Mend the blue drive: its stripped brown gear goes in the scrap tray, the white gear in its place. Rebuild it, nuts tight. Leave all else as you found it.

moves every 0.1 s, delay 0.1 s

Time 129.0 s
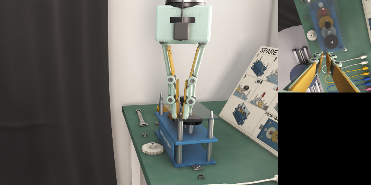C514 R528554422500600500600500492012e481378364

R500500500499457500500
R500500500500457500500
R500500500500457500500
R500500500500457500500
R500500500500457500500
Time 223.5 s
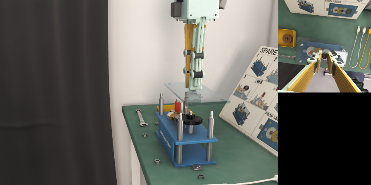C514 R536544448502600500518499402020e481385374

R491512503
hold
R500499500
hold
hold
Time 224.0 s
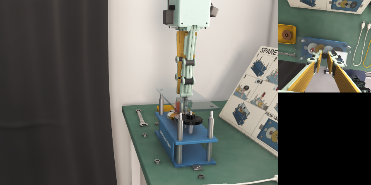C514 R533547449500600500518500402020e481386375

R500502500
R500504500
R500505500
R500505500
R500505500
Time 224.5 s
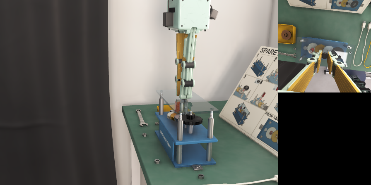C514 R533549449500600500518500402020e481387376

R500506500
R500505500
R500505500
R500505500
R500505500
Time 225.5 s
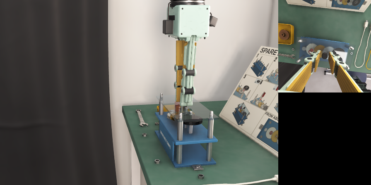C514 R533553449500600500518500402033e483389377

hold
hold
R500492500
R500484500
R500473499
R499471498500500500490
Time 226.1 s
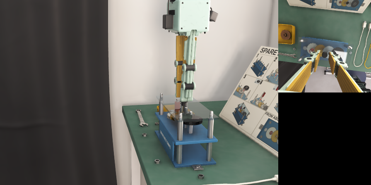C514 R533547449500600500518500402033e481386375

R495478494
R489489487
R482499479
R475500470
R470506465
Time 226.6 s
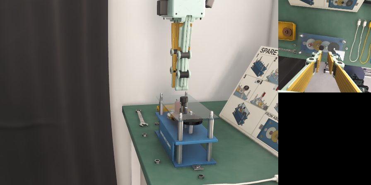C514 R527541441500600501518501402023e476378368

R470514464
R474528468
R480540475
R487547484
R493548492
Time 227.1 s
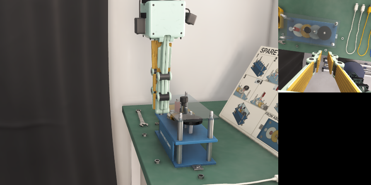C514 R515556426501600501518501402023e474377368

R497547497
R500545500
R500536500
R500524499
R500511499
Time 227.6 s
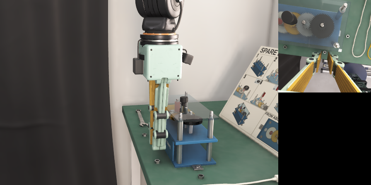C514 R514577425500600500518500402023e481389378

hold
hold
hold
R500509500
R500518500
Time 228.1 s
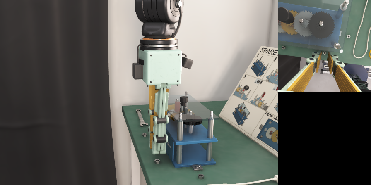C514 R514578425500600500518500402024e482390379

R500521500
R500517500
R500510500
R500506500
R500502500
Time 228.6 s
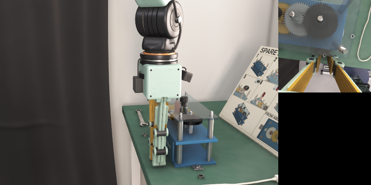C514 R514586425500600500518500402023e485396382

R500501500
hold
R500500500500500500490
R500501500500500500490
R500501500500500500490
R500500500500500500485
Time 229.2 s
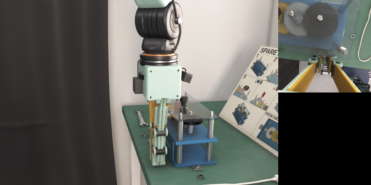C514 R514586425500600500518500402013e485396382

hold
hold
hold
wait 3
R500492500
R500482500500499500500
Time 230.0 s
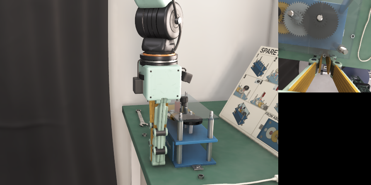C514 R514586425500600500518500402012e484395382

R500468499500493500500
R500459500500485500500
R500454500499473500500
R500453500499464500500
R500454500498459501500
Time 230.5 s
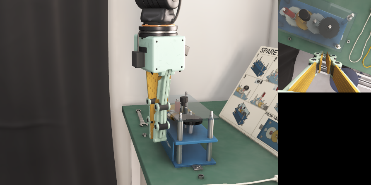C514 R514565425501600501551500414012e477381372

R500454500499458501500
R501460501499458501500
R501466500499458500500
R503478500499458500500
R504489500499458500500
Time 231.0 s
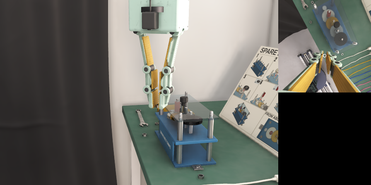C514 R515546425501600501596500472012e471371362

R506498499499458500500
R508501499499459500500
R509500498500459500500
R511500498500460500500
R511500498500460500500
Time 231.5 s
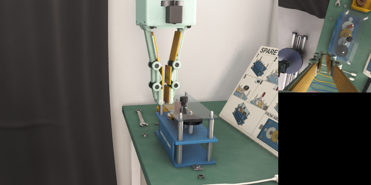C514 R519545424500600500589500545012e473372362

R512500498500461500500
R513500497500460499500
R512500497500460499500
R511500498500459499500
R509500499500458499500
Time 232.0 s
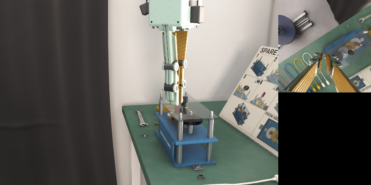C514 R525545423500600500537500593012e476373361

R508500499500458500500
R506501499500459500500
R505504499500459500500
R503509499500466500500
R502513499500474499500
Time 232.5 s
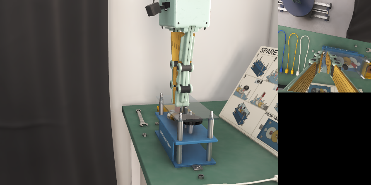C514 R528547423500600500466500594012e479374361

R501511500500486499500
R500504500500494500500
hold
hold
hold
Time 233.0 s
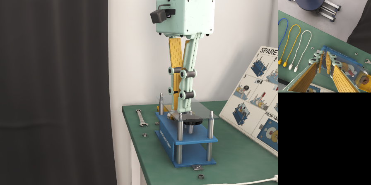C514 R528550423500600500454500589012e480376362

R500502500
R500505500
R500506500
R500506500
R500505500
R500506500
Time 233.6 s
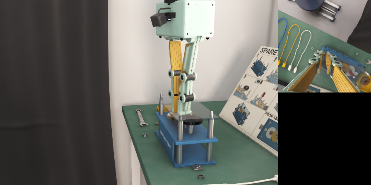C514 R528552423500600500454500589012e481377364

R499505500
hold
R500501500
R500500500
hold
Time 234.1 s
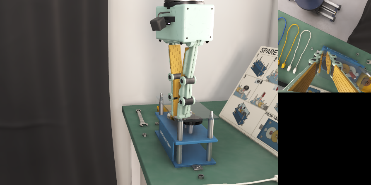C514 R528553423500600500454500589012e481378364

hold
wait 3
R500500500500516500500
R500500500500533500500
R500500500500541500500
R500500500500541500500
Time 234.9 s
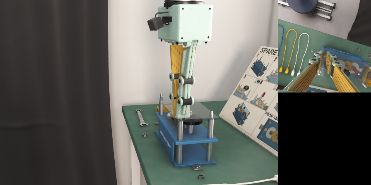C514 R528553423500600500482500598012e481378364

R500500500500541500500
R500500500500541500500
R500500500500541500500
R500500500500541500500
R500500500500541500500
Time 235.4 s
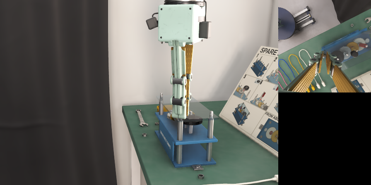C514 R528554423500600500554500584012e481378364

R500500500500541500500
R500500500500541500500
R500500500500541500500
R500500500500541500500
R500500500501541500500
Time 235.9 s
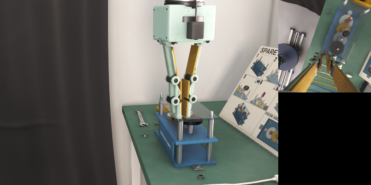C514 R528554423500600500597500525012e481378364

R500500500501542500500
R500500500500542500500
R500500500499541500500
R500500500500541500500
R500500500501541500500
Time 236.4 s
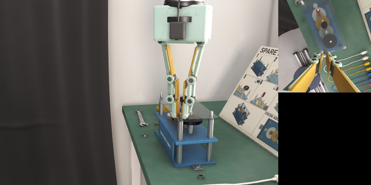C514 R528554423501600499588499453012e481378364

R500500500501541500500
R500500500500542501500
R500500500500542501500
R500500500500541500500
R500500500500541500500
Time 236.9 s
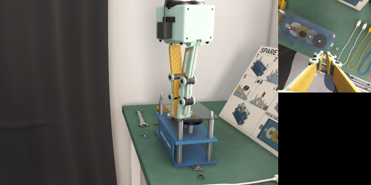C514 R528554423500600500531500405012e481378364

R500500500500541500500
R500500500500541500500
R500500500500541500500
R500500500501542500500
R500500500501542500500
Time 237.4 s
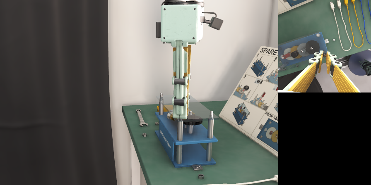C514 R528554423500600500459500409012e481378364

R500500500500541500500
R500500500500541500500
R500500500500541500500
R500500500501541500500
R500500500500541500500
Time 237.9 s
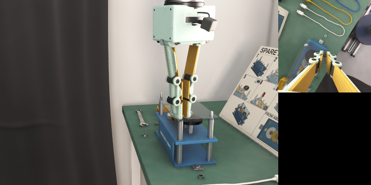C514 R528554423500600500408500462012e481378364

R500500500500542500500
R500500500500542500500
R500500500500541500500
R500500500500537500510
R500500500500522500508
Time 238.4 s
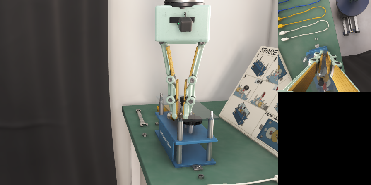C514 R528554423500600500406500535012e481378364

R500500500500508500500
hold
R500500500500494500500
R500500500500479500500
R500500500500464500500
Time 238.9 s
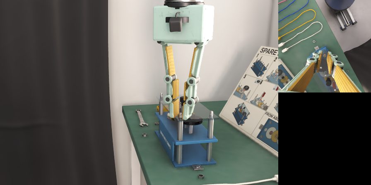C514 R528554423500600500409500542020e481378364

R500500500500457500500
R500500500500456500500
R500500500500457500500
R500500500500457500500
R500500500500457500500
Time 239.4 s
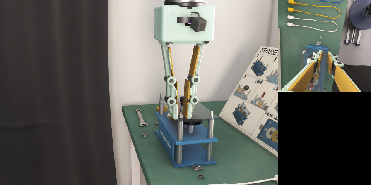C514 R528554423500600500405500467020e481378364

R500500500500457500500
R500500500500457500500
R500500500500457500500
R500500500500458500500
R500500500499457500500
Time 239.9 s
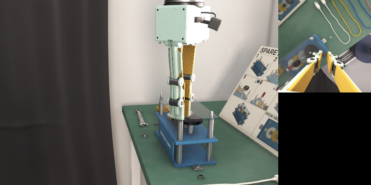C514 R528554423500600500456501410020e481378364

R500500500499457500500
R500500500500457500500
R500500500500457500500
R500500500500457500500
R500500501500457500500
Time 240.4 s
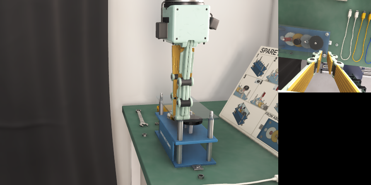C514 R528554423500600500532500405020e481378364

R500500500500457500500
R500500500500457500500
R500500500500458500500
R500500500500457500500
R500500500500457500500
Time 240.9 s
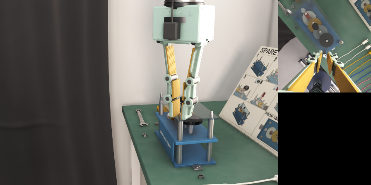C514 R528554423500600500589500454020e481378364

R500500500500457500500
R500500500499457500500
R500500500500457500500
R500500500500457500500
R500500499500457500500
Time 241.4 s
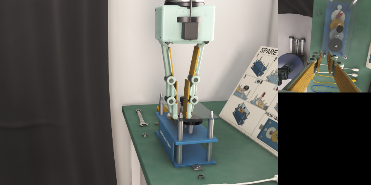C514 R528554423500600500595500530020e481378364

R500500500500457500500
R500500500500458500500
R500500500500457500500
R500500500500457500500
R500500500500457500500
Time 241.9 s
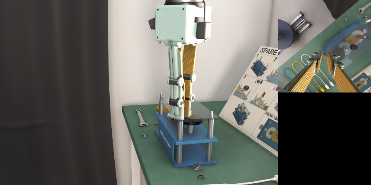C514 R528554423500600500546500589020e481378364

R500500500500457500480
R500500500500468500500
R500500500500485500500
hold
hold
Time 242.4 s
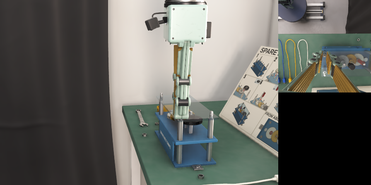C514 R528554423500600500495500600012e481378364

hold
hold
hold
R500500500500517500500
R500500500500534500500
R500500500500543500500
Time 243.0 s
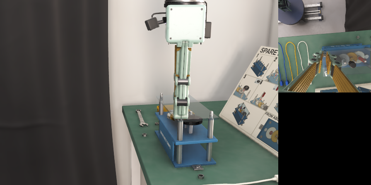C514 R528554423500600500519500598012e481378364

R500500500500543500500
R500500500500543500500
R500500500500543500500
R500500500500543500500
R500500500500543500500
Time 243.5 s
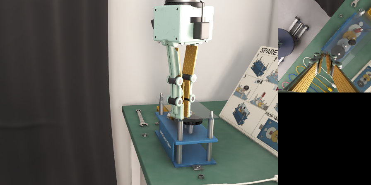C514 R528554423500600500583500556012e481378364

R500500500500543500500
R500500500500543500500
R500500500500543500500
R500500500500543500500
R500500500500543500500
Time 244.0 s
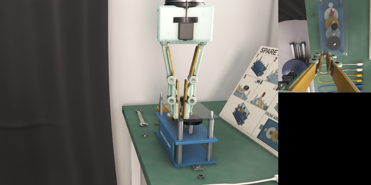C514 R528554423500600500598500482012e481378364

R500500500500543500500
R500500500500543500500
R500500500500543500500
R500500500500543500500
R500500500500543500500
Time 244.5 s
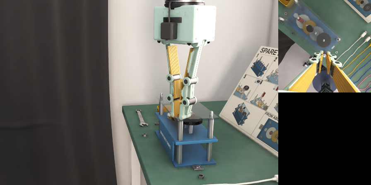C514 R528554423500600500557500418012e481378364

R500500500500542500500
R500500500500542500500
R500500500500543500500
R500500500500543500500
R500500500500543500500
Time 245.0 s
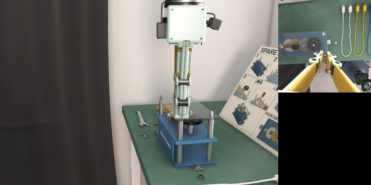C514 R528554423500600500483500401012e481378364

R500500500500543500500
R500500500500543500500
R500500500501543500500
R500500500501543500500
R500500500500543500500
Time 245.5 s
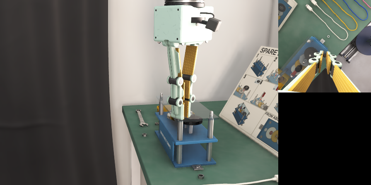C514 R528554422500600501419500442012e481378364

R500500500499543500500
R500500500500543500500
R500500500501542500500
R500500500501543500500
R500500500500543500500
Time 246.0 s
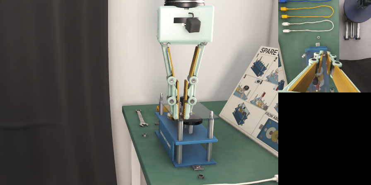C514 R528554422500600500401500516012e481378364

R500500500500535500510
R500500500500519500508
hold
hold
R500500500500492500500
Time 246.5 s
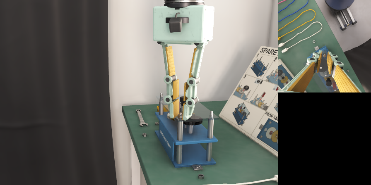C514 R528554422500600500412500547020e481378364

R500500500500476500500
R500500500500462500500
R500500500500456500500
R500500500500457500500
R500500500500457500500
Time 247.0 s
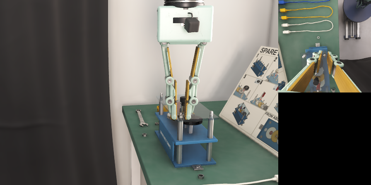C514 R528554423500600500401500487020e481378364

R500500500500457500500
R500500500500457500500
R500500500500457500500
R500500500500457500500
R500500500500457500500
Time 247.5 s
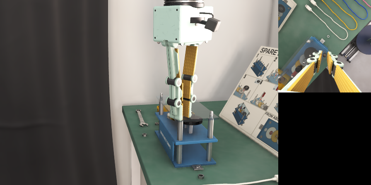C514 R528554422500600500439500421020e481378364

R500500500500457500500
R500500500500457500500
R500500500499457500500
R500500500499457500500
R500500501500457500500
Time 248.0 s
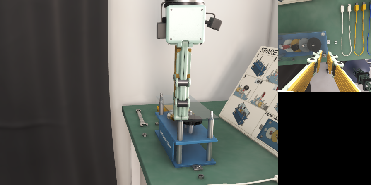C514 R528554423500600500512500401020e481378364

R500500500500458500500
R500500500500458500500
R500500500500457500500
R500500500500457500500
R500500500500457500500
